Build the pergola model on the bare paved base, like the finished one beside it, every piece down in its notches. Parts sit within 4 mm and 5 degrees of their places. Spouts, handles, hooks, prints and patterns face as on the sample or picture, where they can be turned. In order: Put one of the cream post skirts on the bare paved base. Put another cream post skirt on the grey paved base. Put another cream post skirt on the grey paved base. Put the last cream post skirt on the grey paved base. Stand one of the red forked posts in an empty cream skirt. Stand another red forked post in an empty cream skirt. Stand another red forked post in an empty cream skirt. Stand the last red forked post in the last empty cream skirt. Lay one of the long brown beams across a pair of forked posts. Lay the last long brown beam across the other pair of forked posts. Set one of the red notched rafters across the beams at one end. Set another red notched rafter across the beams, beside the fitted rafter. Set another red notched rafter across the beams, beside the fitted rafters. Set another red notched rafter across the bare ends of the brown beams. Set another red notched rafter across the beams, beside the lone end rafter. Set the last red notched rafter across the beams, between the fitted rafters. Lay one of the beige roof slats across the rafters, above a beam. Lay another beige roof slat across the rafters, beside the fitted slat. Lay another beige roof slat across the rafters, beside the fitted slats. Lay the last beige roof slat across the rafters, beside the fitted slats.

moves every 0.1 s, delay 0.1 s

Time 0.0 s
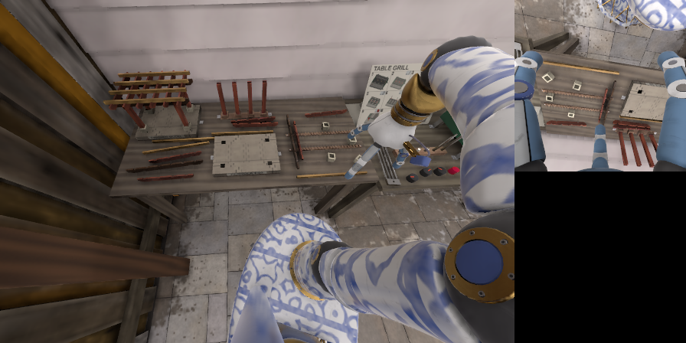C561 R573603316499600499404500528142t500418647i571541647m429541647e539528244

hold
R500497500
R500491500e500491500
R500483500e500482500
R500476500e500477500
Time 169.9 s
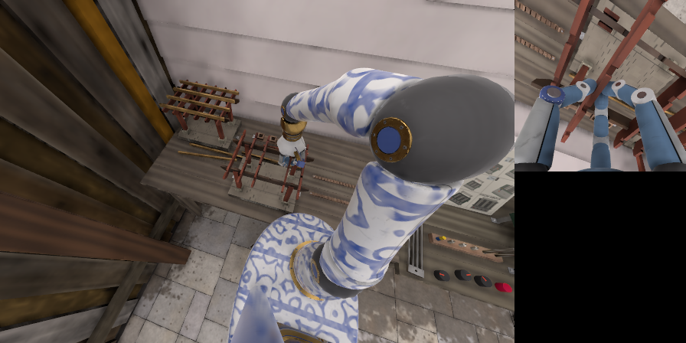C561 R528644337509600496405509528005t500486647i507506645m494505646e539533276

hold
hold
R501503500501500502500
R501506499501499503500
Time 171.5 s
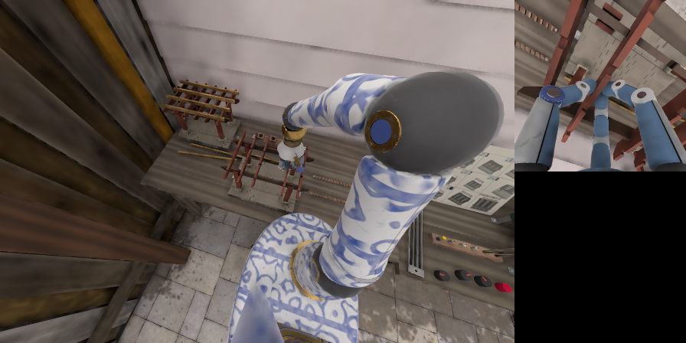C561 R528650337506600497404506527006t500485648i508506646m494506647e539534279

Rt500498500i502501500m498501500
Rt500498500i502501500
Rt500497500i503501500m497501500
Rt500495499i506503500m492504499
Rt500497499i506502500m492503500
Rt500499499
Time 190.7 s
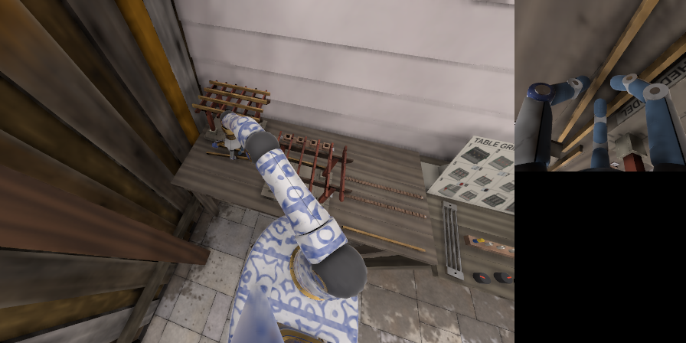C561 R468700385501600499516501599030t500477646i520512647m480512647e501601321

hold
hold
hold
Rt500505500i496497500m504497500
hold
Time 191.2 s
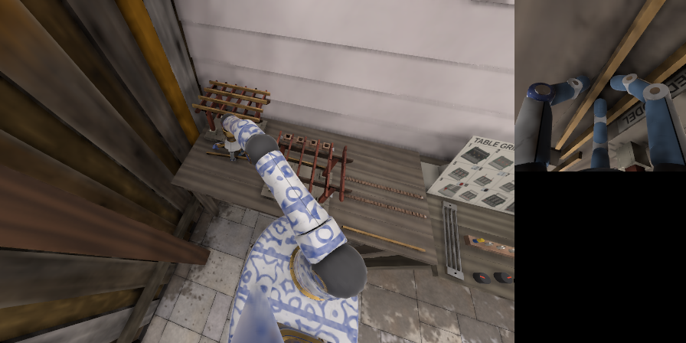C561 R468703385501600499516501599030t500477646i520512647m480512647e501603321

Rt500505500i495497500m504497500
Rt500505500i495497500m505497500
Rt500505500i495497500m505498500
Rt500505500i495497500m505498500
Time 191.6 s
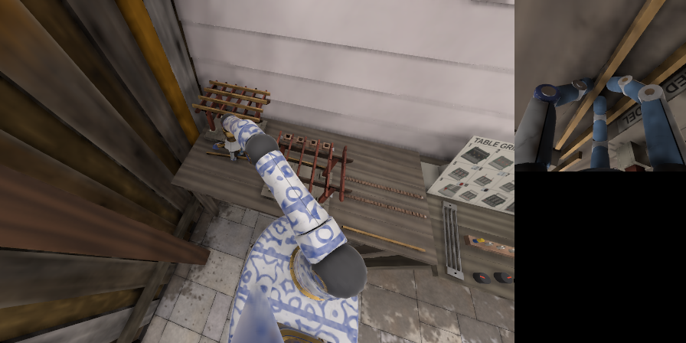C561 R468703385501600499516501599020t500482646i516509647m484509647e501603321

Rt500499500i499499500m505497500
Rt500499499m505496499
Ri500500499m506496499
Rm506496499
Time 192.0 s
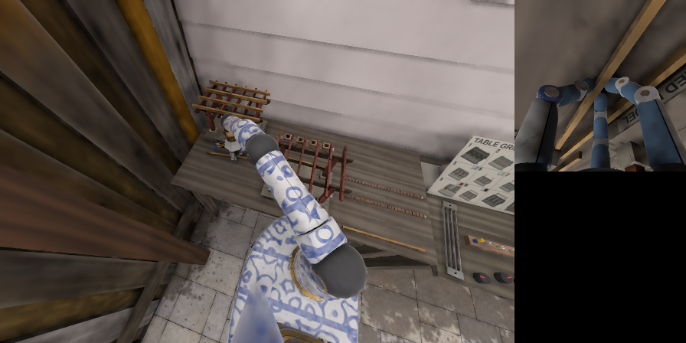C561 R468703385501600499516501599014t500483647i513507647m489507647e501603321

Rt500503499i496498498m503498498
Rt500507498i492495497m505496496
Rt500509497i491494496m506495495
Ri494496497
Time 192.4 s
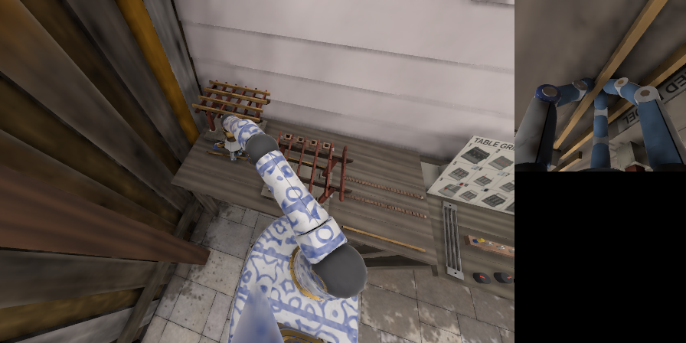C561 R468703385501600499516501599010t500483647i511507646m493506647e501603321

R500495500t500507497i495496497m506494496
R500487499
R499475495
R497464489
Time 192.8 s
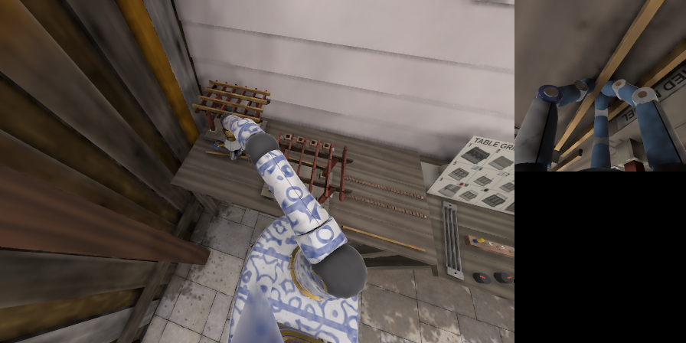C561 R468700385501600499516500599007t500484647i508506645m494506646e501601321

R495455484
R494449481
R494446480
R494445480499501500500
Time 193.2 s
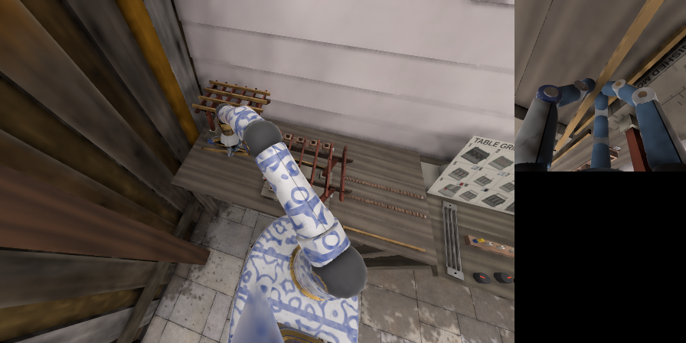C561 R466683379501600500516500599007t500484647i508506645m494506646e501584316

R495445479
R496445479498502500500
R501446480
R508446481498502500500
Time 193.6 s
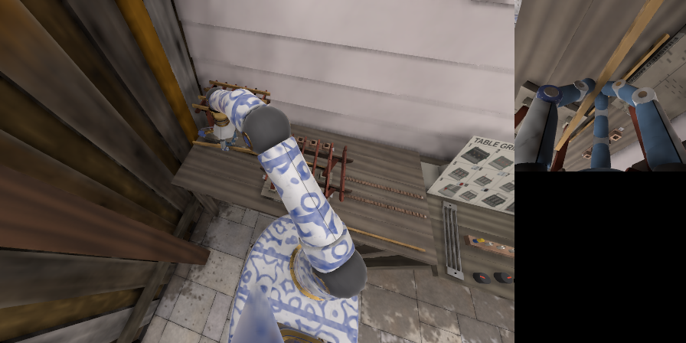C561 R464660371500600499518501598006t500484647i508506645m494506646e503566307

R518449484498502500500
R530455487498502500500
R542466493498502499500
R552479499498502499500
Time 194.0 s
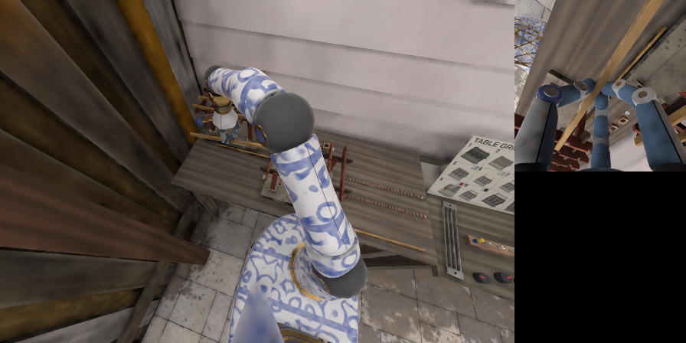C561 R471639364500600498520502598006t500484647i508506645m494506646e510553298

R556489503498502500500
R558495505498502500500
R558495504498502499500
R558494502499502499500
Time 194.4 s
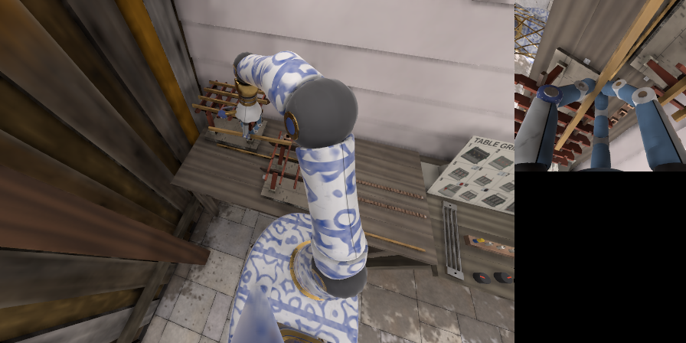C561 R493633364499600496523504597006t500484647i508506645m494506646e521545295

R558495500499502500500
R558497497499502500500
R557502497498502499500
R557505497498502499500
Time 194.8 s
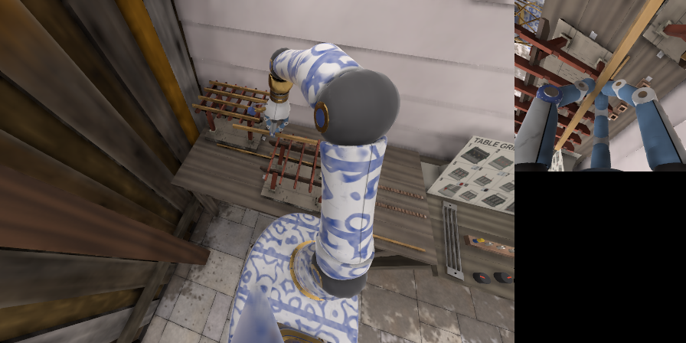C561 R514632365499600495525506597006t500484647i508506645m494506646e531541293

R556509498
R555512499499502500500i496495497
R549513501e511504508
R541514502
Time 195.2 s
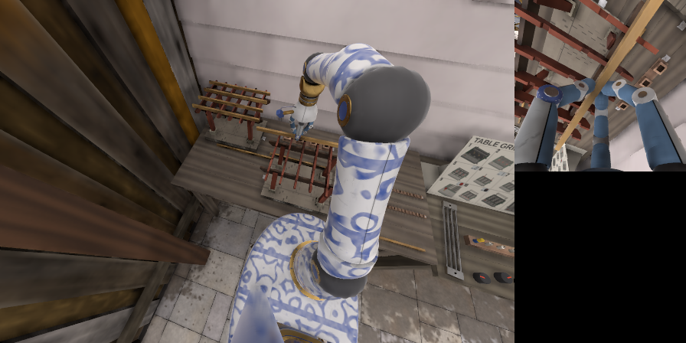C561 R541635364499600492528508596006t500484647i508506645m494506646e538541294

R530514503
R521513503
R511509503
R504504501
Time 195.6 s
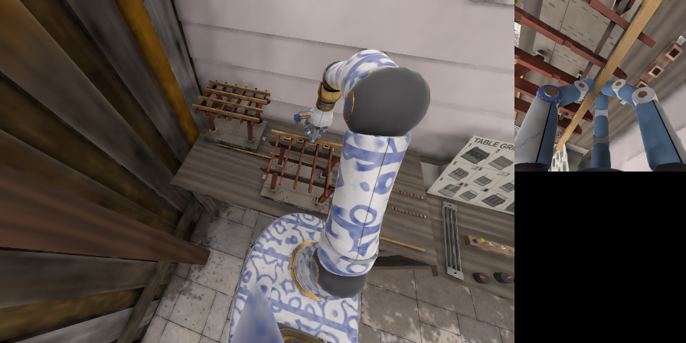C561 R554641365498600492529508595006t500484647i508505645m494506646e542544298

hold
R500499500m505493496
hold
R500502501500501500500
